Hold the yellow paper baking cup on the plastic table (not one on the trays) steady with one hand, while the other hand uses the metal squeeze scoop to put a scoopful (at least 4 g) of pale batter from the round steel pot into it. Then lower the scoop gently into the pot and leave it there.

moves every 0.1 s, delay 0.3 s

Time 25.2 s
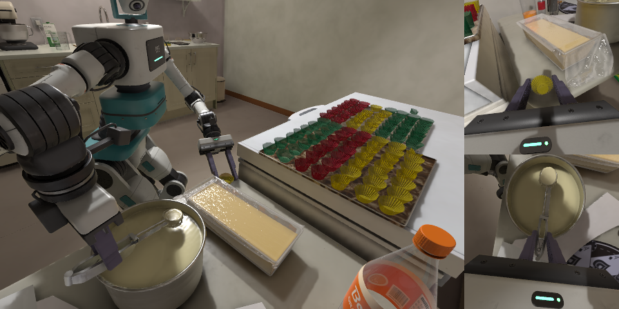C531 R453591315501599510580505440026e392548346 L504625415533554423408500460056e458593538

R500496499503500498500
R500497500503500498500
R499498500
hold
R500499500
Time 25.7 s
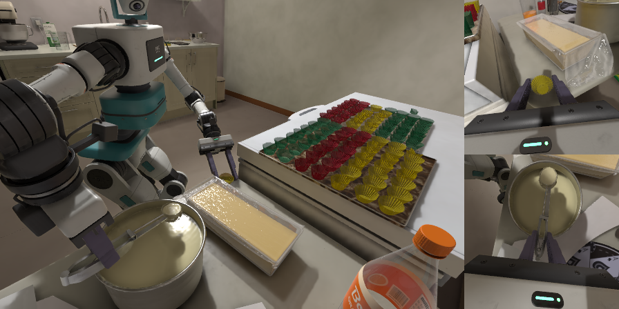C531 R453588315505599516580505441026e392547346 L504625415533554423408500460056e458593538

hold
hold
hold
hold
hold
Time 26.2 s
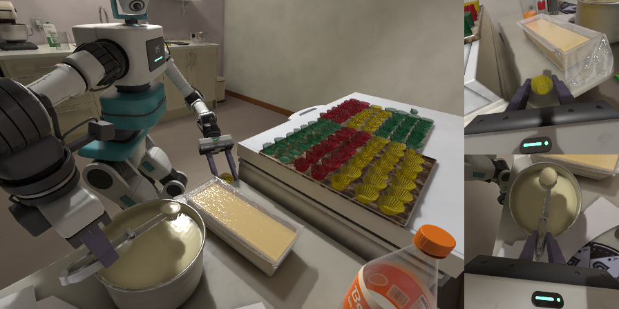C531 R452588315506599516580505441026e392547346 L504625415533554423408500460056e458593538

hold
R503500504501498500500
R508500509500496500500
R515501516500494500500
R521501524500491500500
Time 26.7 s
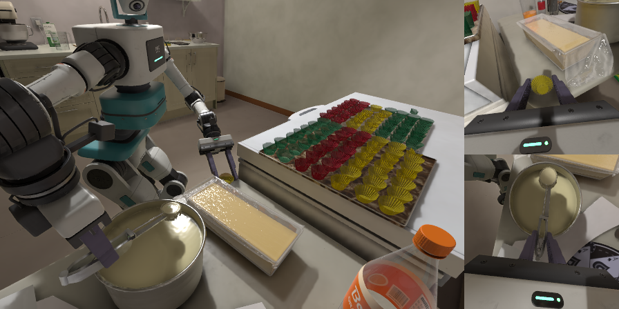C531 R453588315506599516580505441026e392547346 L504625415533554423408500460056e458593538

R526502530500489499500
R529502533500487499500
R530502535500487500500
R530502537500487500500
R531502538500487499500
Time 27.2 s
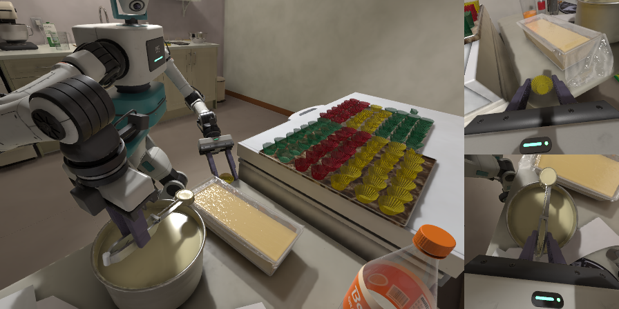C531 R464589327503599516589505455026e395546345 L504625415533555423408500460056e458593538

R531502538500487499500
R531502538500487500500
R531502539500487500500
R531503539499487499500
R530504539499487498500
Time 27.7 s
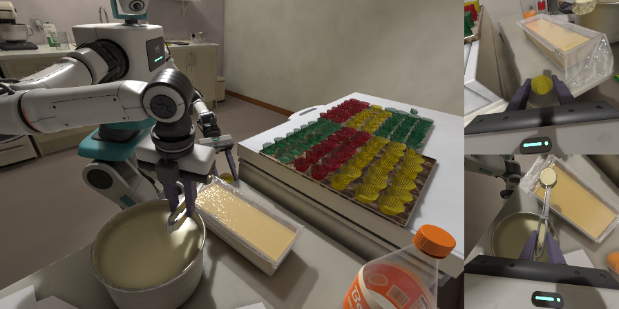C531 R481591347498599515598505479026e407537342 L504625415533555423408500460056e458593538

R528506537499488497500e531472509
R526508534498490496500e527474510
R524509531497491494500e524481510
R522512530497491493500e523484511
R520511527497491492500e518485510
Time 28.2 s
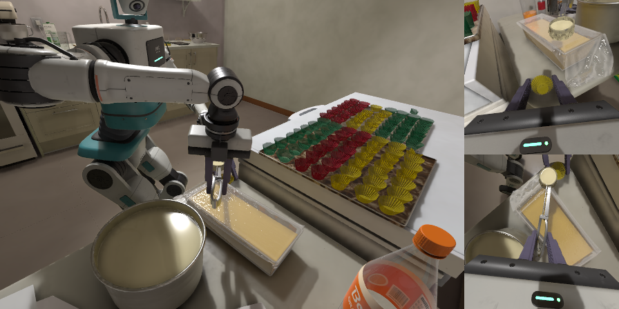C531 R497594366496599512600504500026e426522344 L504625415533554423408500460056e458594538

R517509524497492491500
R512506517497493489500
R508503511498494487500
R505500507498495485500
R503498504498495484500
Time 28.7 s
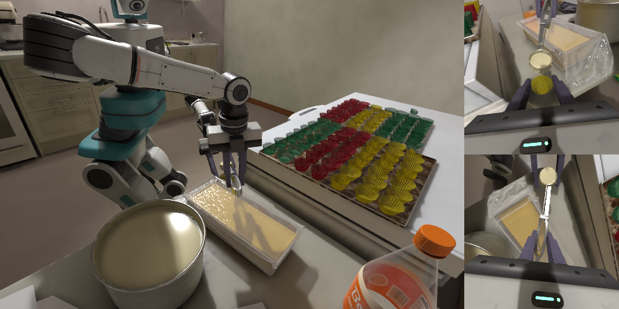C531 R509599381507600504598492517026e437513349 L504625415533555423408500460056e458593538

R501497503498494483500
R500497503498494483500
R499497504498494484500
R499496504498494484500
R498496504498494483500
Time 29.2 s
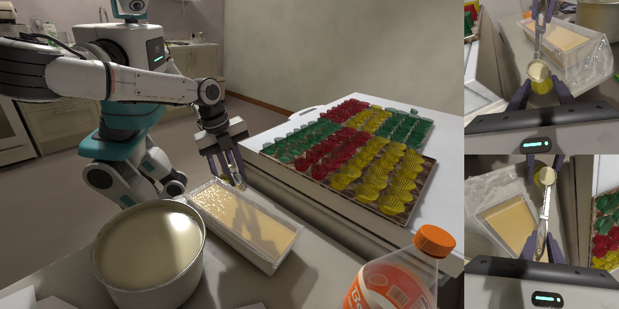C531 R511600385535594500590466529026e426520344 L504625415533554423408500460056e458593538

R498494504498494483500
R497494503498494483500
R497495503498493483500
R496495503498493483500
R495495504498494484500e455542522
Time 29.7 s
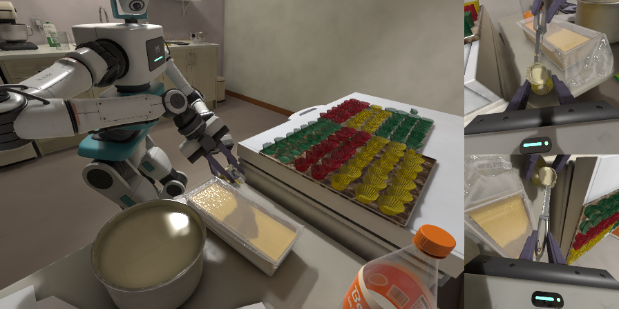C531 R510597387565576501568440542026e407540343 L504625415533554423408500460056e458593538

R495495504499494484500e455541528
R495495504499493483500e458531530
R494495503498493483500e461519528
R494495503498493483500e467512525
R494495503499493484500e474504519
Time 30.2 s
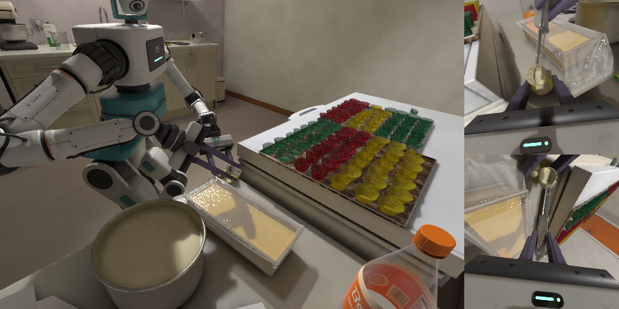C531 R508594389586551508540425552026e383562354 L504625415533555423408500460056e458593538

R494496503499493484500
R494496503498494485500
R494496502498495487500
R496497501499496491500
R498498501500498494500
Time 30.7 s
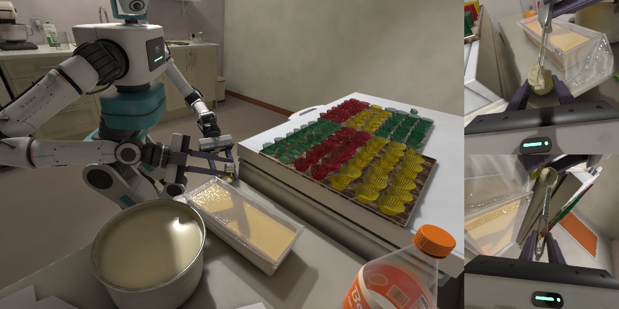C531 R505592390596523518508420559026e367567366 L504625415533555423408500460056e458593538

R499499501500499497500
Re501498498
R500500500
hold
hold
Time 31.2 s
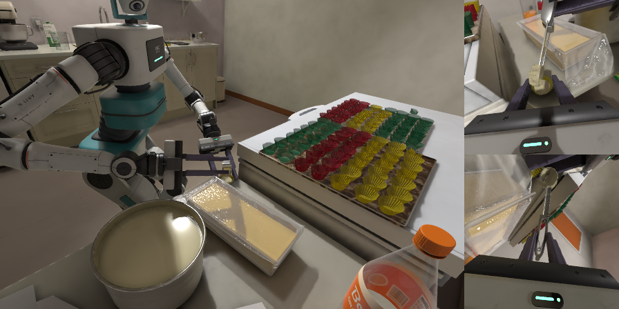C531 R503591391597511522495421561026e366564365 L504625415533554423408500460056e458593538

hold
hold
hold
hold
hold
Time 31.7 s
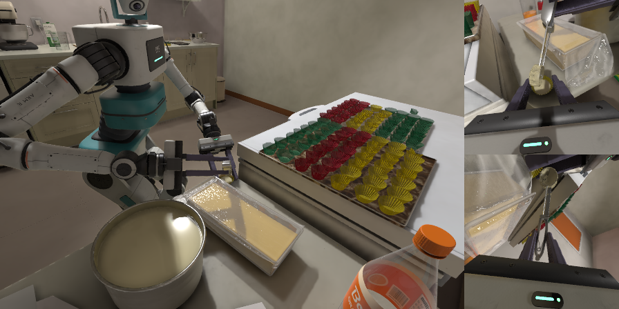C531 R503591391597511522495421561026e366564365 L504625415533554423408500460056e458593538

hold
hold
hold
hold
hold
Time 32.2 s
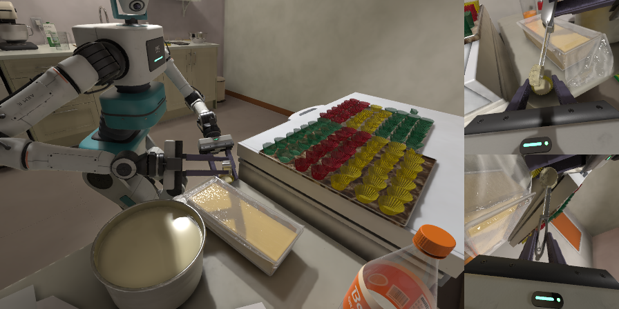C531 R503591391597511522495421561026e366564365 L504625415533554423408500460056e458593538

R501499500501501501500
R503499499501502504500
R505499498501503508500
R506499498502503512500e504510503
R507498497503504515500
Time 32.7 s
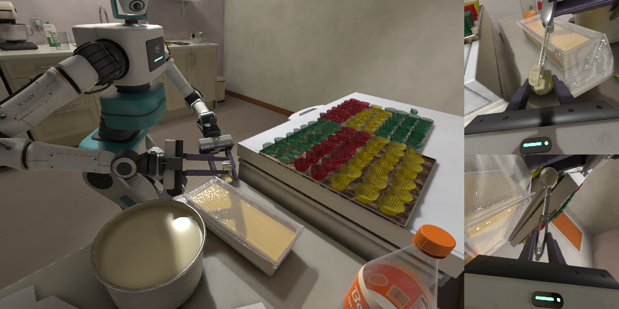C531 R503591391597513521497420560026e366564365 L504625415533554423408500460056e458593538

R507498498503505516500
R507499497503506516500
R507500496503505517500
R506499495503505517500
R504498493503506517500
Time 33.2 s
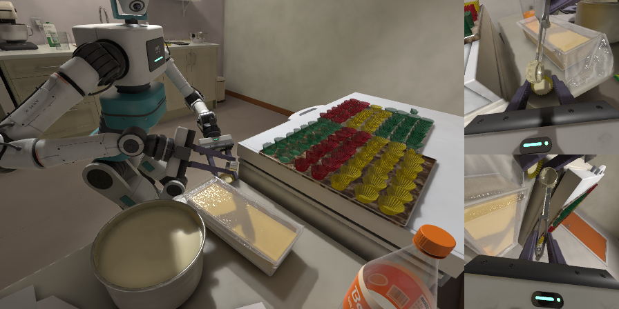C531 R507590390592536515523420555026e370571367 L504625415533555423408500460056e458594538

R502495489503506517500
R500492484503506517500
R497489481503506517500
R495487478502506517500
R492488475502507516500
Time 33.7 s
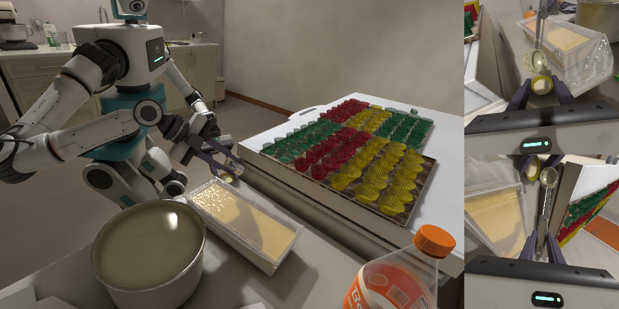C531 R509588385577563510553429546026e388568355 L504625415533554423408500460056e458594538

R488491471503508515500
R482494465503509513500
R477497460503511512500
R473500456503512511500e492502502
R471502453502513511500e491501502
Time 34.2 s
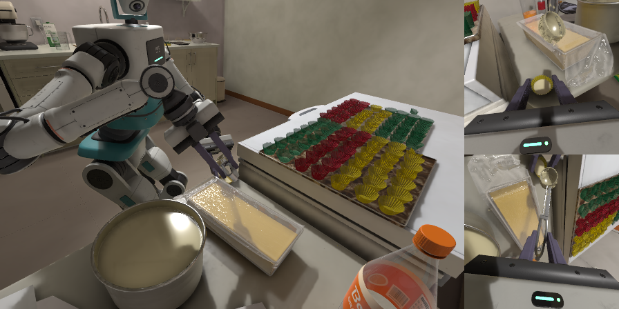C531 R504583371555583506578446533026e400555346 L504625415533554423408500460056e458594538

R469502453502513511500e493502502
R469502453502513511500e494500501
R468501453502513511500
R468500454501513511500
R468500455501513511500e495485496
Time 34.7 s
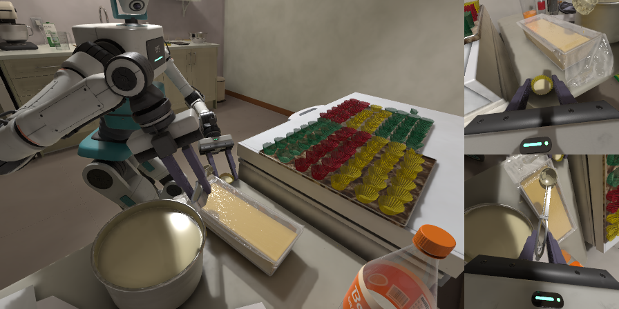C531 R487582347537593502592463510026e396556347 L504625415533554423408500460056e458593538

R468500456501513511500e494481495
R470501459501512511500e499485496
R474503463500511511500
R480508472497510511500
R486513482494508510500
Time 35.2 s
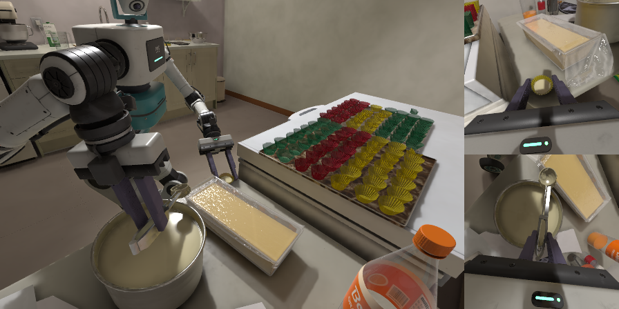C531 R469582324518598500597482485026e394551346 L504625415533554423408500460056e458594538

R492518491492505510500
R497520497491503509500
R500519501490502508500
R501516503490501506500
R501514504490500504500
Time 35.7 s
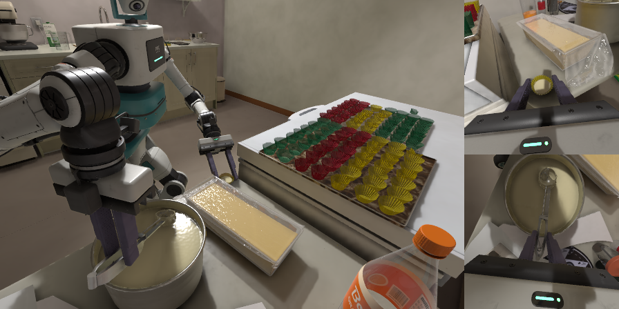C531 R460589314498600492596500472026e395547345 L504625415533555423408500460056e458593538

R501513505490500502500
R501512505491500502500
R501511504493500502500
R501509503495500501500
R501508502497500500500
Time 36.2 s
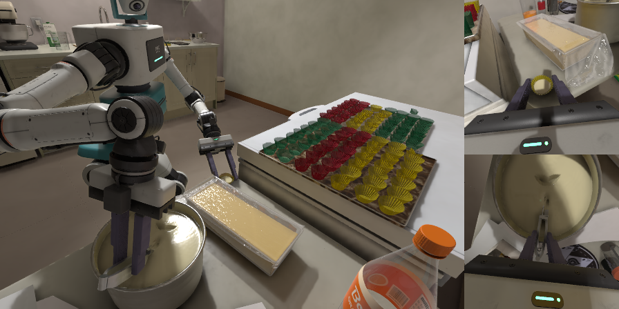C531 R461598316488595472595503470026e396546345 L504625415533554423408500460056e458593538

R500505502499500500500
R500503501
R500501500500500501500
R500500500
hold
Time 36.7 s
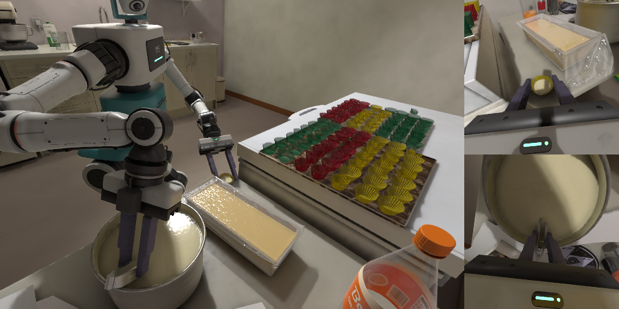C531 R461602317486593466595503469026e396545345 L504625415533555423408500460056e458593538

hold
hold
hold
hold
hold
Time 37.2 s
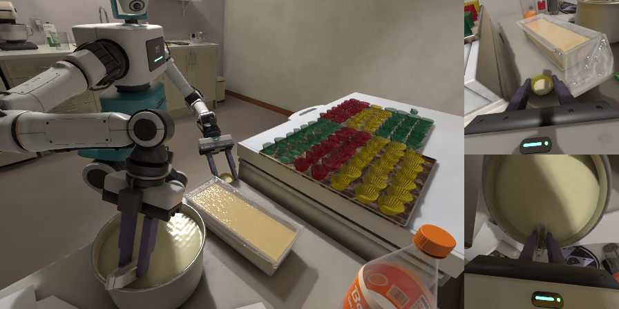C531 R461602317485593466595504469026e396545344 L504625415533554423408500460056e458593538

hold
hold
hold
hold
hold
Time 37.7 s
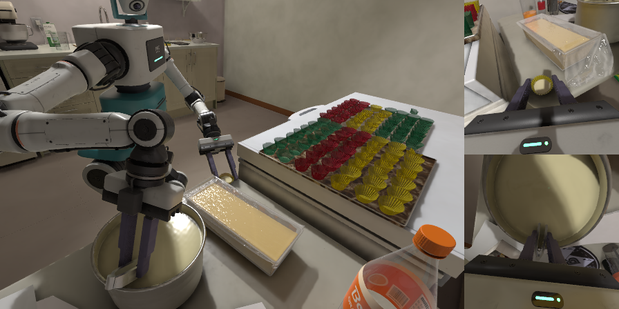C531 R461602317485593466595504469026e396545344 L504625415533554423408500460056e458593538

R500500500499500500520 L500500500500500500512
hold
hold
hold
hold
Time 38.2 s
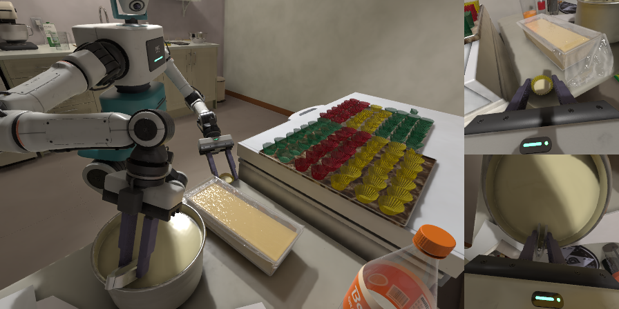C531 R461602317485593465595504469026e396545344 L504625415533555423408500460056e458593538

hold
hold
R501497501501500499500 L499499501
R501494503502500499500 L498497503
R501489506503501499500 L497493507
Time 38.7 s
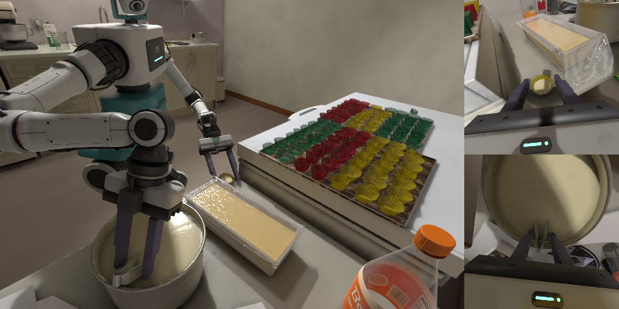C531 R461602317485592465595504469046e396545344 L504625415533555423408500460068e458593538

R502484510504501499522 L496490510e502498511
R506481516506501497500 L493486512e502498514
R508481523509502496500 L490484516
R511483531512503495500 L486480519
R513487537513504494500 L483477522
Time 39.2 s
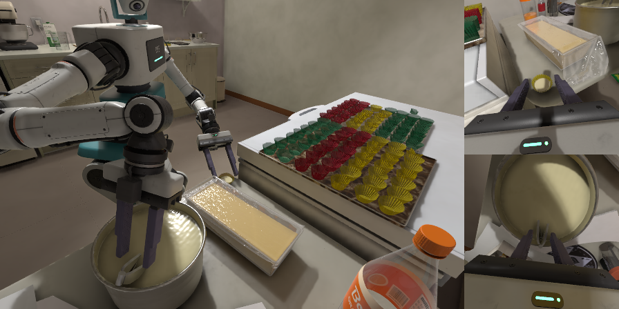C531 R462596320487595470595503468046e396545344 L502621419533554423408500460068e458593541

R514492540515504493500 L480474525
R513497542516504493500 L479473526
R513500542516504493500 L480475523
R513502542516504493500 L483479520
R513503542516504493500 L488486514
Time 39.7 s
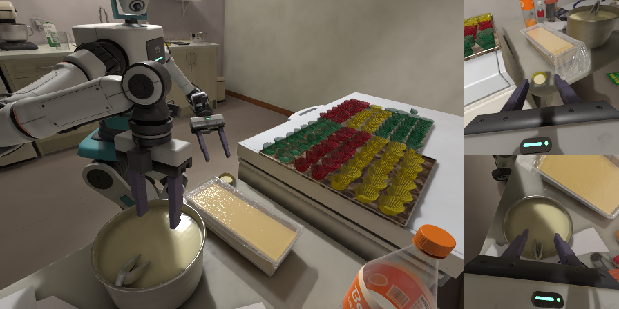C531 R470589339498600494593499463068e399545344 L494609431534554423408500460068e457593552

R512503543516504493500 L492492508
R513503543516504493500 L496496503
R514503543515503493500
R515504544513503494500e497506502
R517505545512503494500e500502501 L501500500
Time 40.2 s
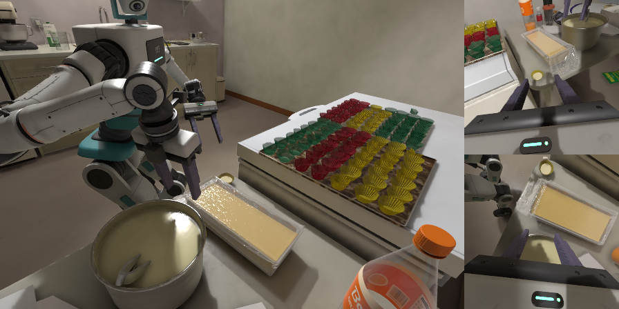C531 R478590363513597522589498455068e398550345 L487600440534554423408500460068e455592560

R519507546510502495500e504496498
R520508547509502496500
R520508547508502496500
R521507547508502495500
R520508546508502496500
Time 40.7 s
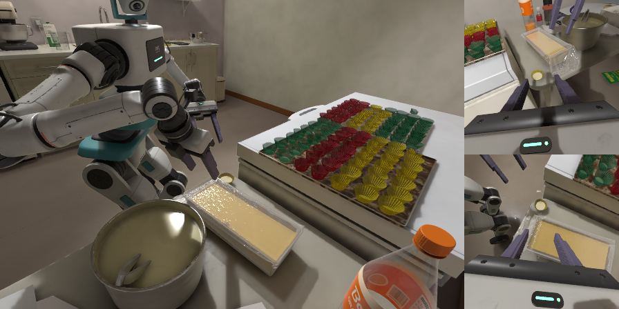C531 R488593387525587541587499450068e399551346 L487600440533555423408500460068e455592560

R519511544507502496500
R517516538506501496500
R513521530504501497500
R510524520
R506524513501500499500
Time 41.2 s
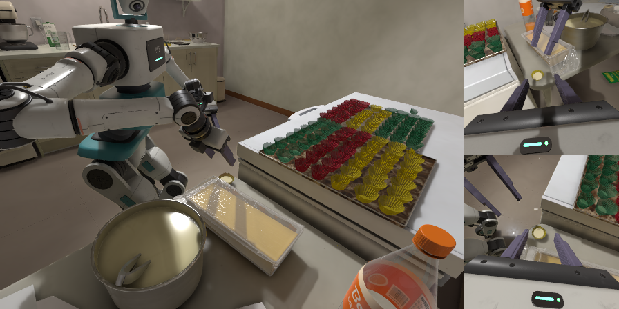C531 R500598412533579552585500447068e410539342 L487600440534555423408500460068e456592560

R504519508
R502512504
R501505502
hold
hold
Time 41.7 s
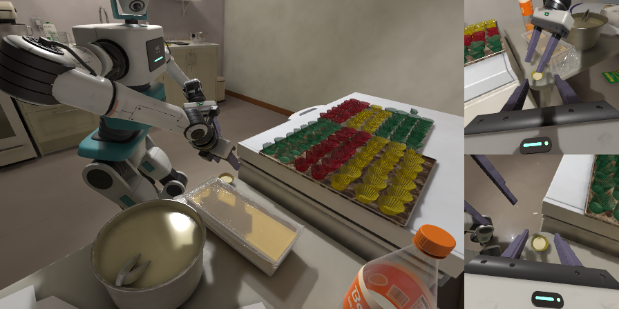C531 R504609421534577554584500446068e428520345 L487600440533555423408500460068e456592560

hold
R499501499
R500500496
R500499492499501500500
R500498488498502500500
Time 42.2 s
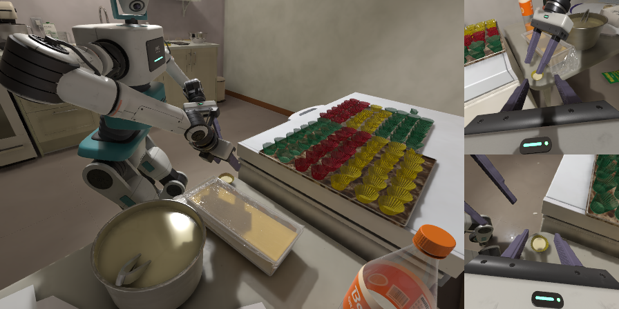C531 R504610421535577554584500446068e430520345 L487600440533554423408500460068e456592560

R500498485498503500500
R499499483499503499500
R498499483499503500500
R498500486499503500500e481519497
R498501490e484520498
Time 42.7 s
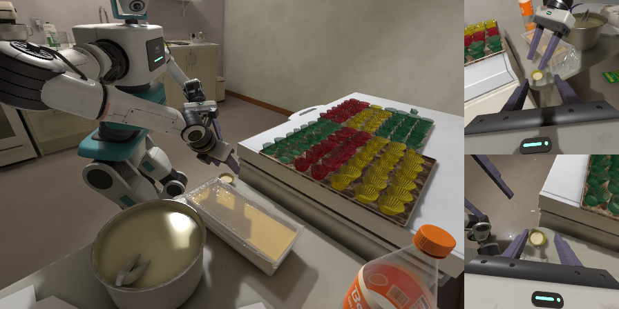C531 R504609415536578551582499443068e424522344 L487600440533554423408500460068e456592560

R497502495500502501500e485524499
R498503500501501501500e489530501 Le502499501
R500502507e493534503
R501502513501498500500e499534505
R501502515501497501500e504530506
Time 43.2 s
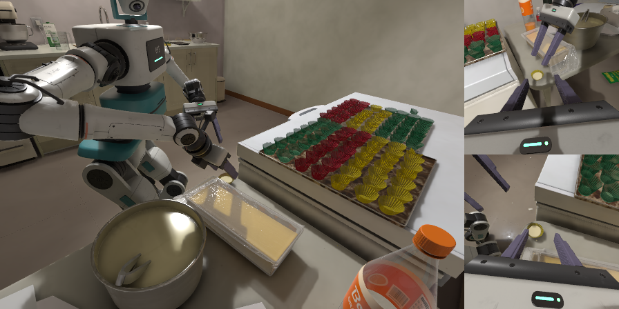C531 R502610410538578549580499440068e413535342 L487600440533555423408500460068e456592560

R502500516501497500500e505525506
R502499516501497499500
R502499514501497500500
R502499511500497500500
R502500507
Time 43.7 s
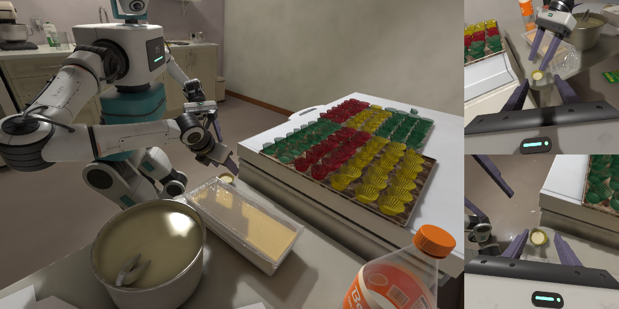C531 R503611417536577553582500443068e413551345 L487600440533555423408500460068e456592561

hold
hold
R500503500
R500507500
R499513500
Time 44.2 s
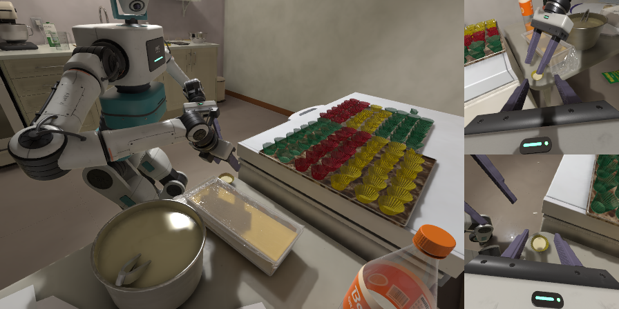C531 R504610421534577554584500446068e416558347 L487600440533555423408500460068e456592561

R499517500
R500520500
R500521500
R500518501
R500514500
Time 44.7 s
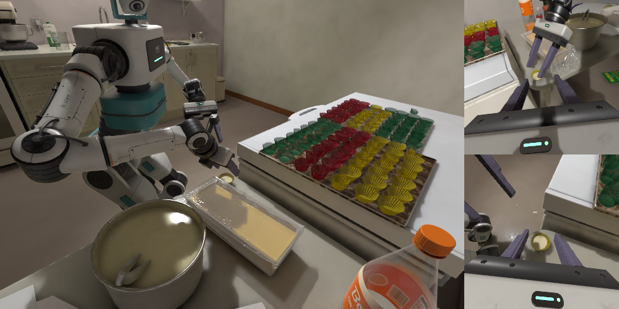C531 R504617422535577554584500446068e415560348 L487600440533554423408500460068e456592561

R500511499
R500506500
R500502500
hold
hold
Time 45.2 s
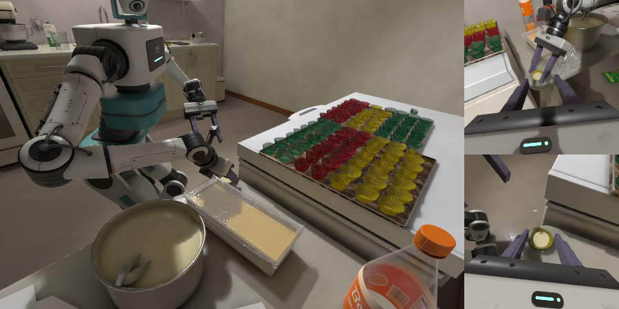C531 R504625421534577554584500446068e415565350 L487600440533555423408500460068e456592561

R500500500500500500497
R500500500500500500496
hold
hold
R500500500500500500497
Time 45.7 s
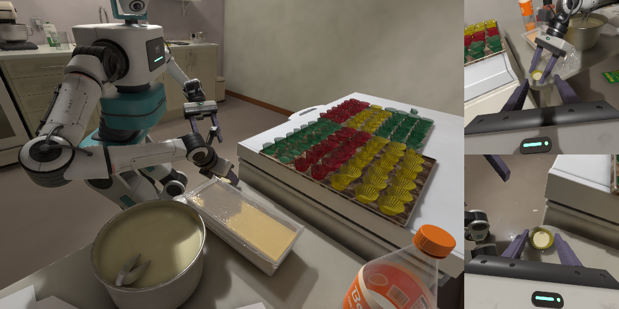C531 R504625422535577554584500446068e415565350 L487600440533554423408500460068e456592561

hold
R500500500500500500497
hold
hold
hold
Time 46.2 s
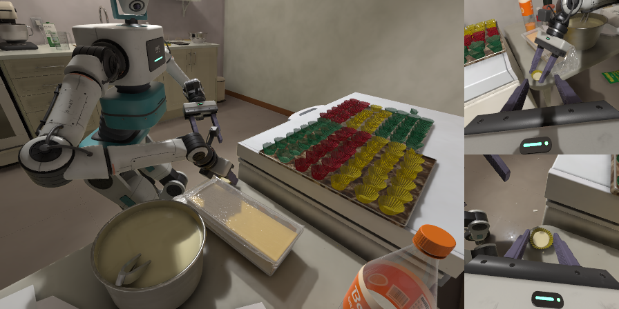C531 R504625422535577554584500446059e415565350 L487600440533555423408500460068e456592561

hold
hold
hold
hold
R500500500500500500497
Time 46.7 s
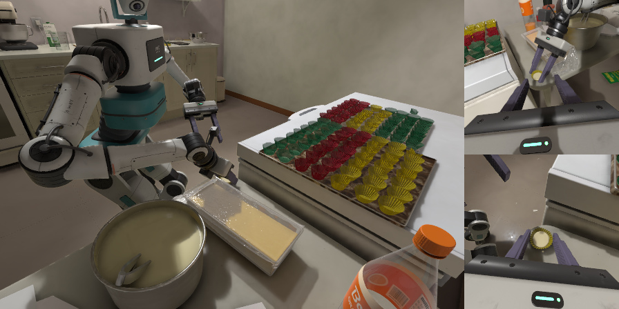C531 R504625422535577554584500446058e415565350 L487600440533554423408500460068e456592561

R500500500500500500509
hold
hold
hold
hold
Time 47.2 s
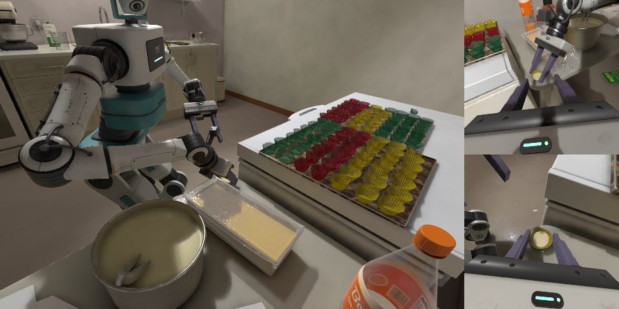C531 R504625422535577554584500446058e415565350 L487600440533554423408500460068e456592561

hold
hold
hold
hold
hold
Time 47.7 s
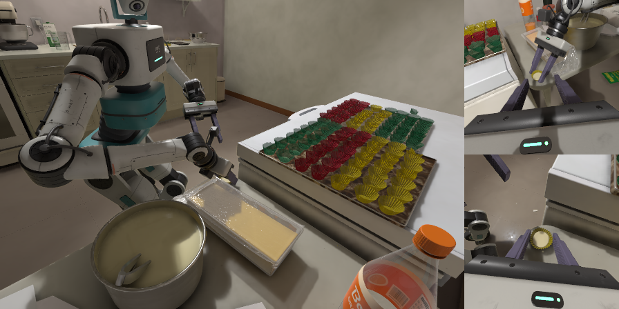C531 R504625422535577554584500446058e415565350 L487600440533554423408500460068e456592561

R500499500
R500496500
R501490499
R502484499
R503476498
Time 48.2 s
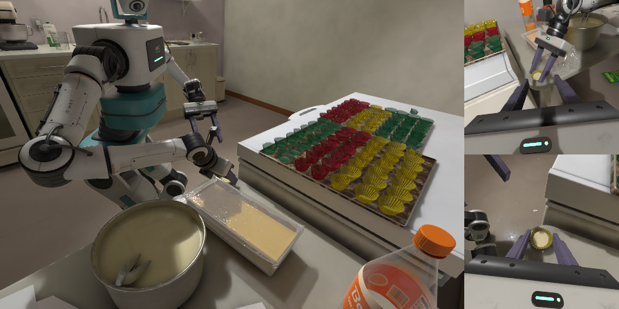C531 R504625422535577554584500446058e415565350 L487600440533555423408500460068e456592561

R505470497
R509468494500501500500
R512470491501504500500
R518477484501508500500
R524486478500511500500
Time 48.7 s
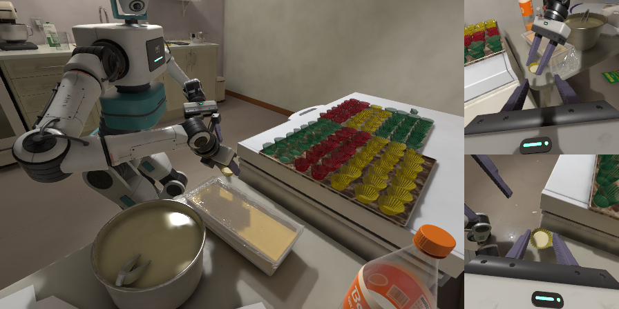C531 R505614420535577554584500446058e416560348 L487600440533554423408500460068e456592561

R530493472500515500500
R533498469500517500500
R535499467500518499500
R535499467499518499500
R534499467499519500500
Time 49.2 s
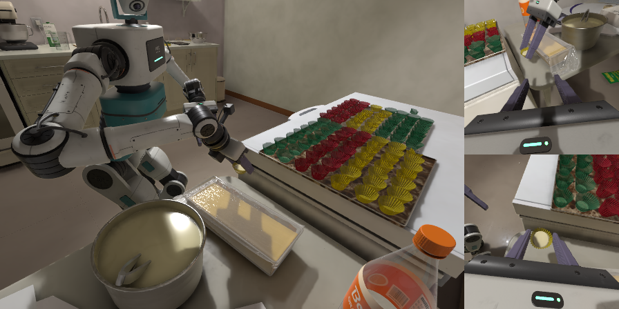C531 R516604410543577547574500432058e418557347 L487600440533554423408500460068e456592561

R534499466500519500500
R533499466500518500500
R533499466499518500500
R533499466499519499500
R533499466500519499500
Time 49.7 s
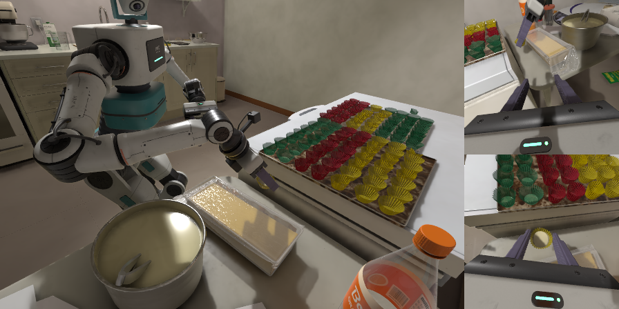C531 R534603391557577530546501411058e424561349 L487600440533555423408500460068e456592561

R533499466500518499500
R532499466499518500500
R531499466499518500500
R531499467499518499500
R529501468499517499500
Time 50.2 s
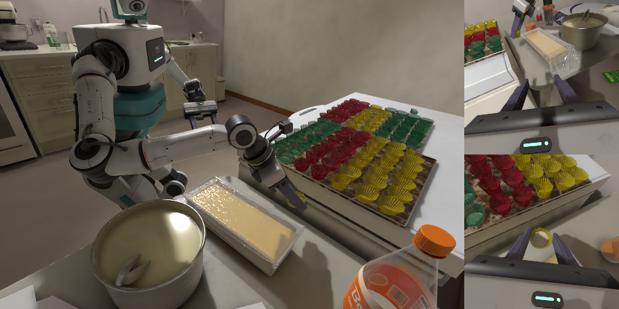C531 R553603369564577507510501400058e436565355 L487600440533555423408500460068e456592561

R526505471499516500500
R520512477499512500500
R514519483500508499500
R508527488500504499500
R503531493
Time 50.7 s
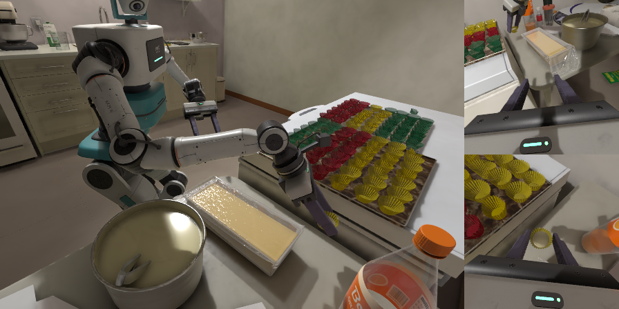C531 R568604351562577486478500402058e451566363 L487600440533555423408500460068e456592561

R501530496
R500526496
R500521498
R500515499
R500509500
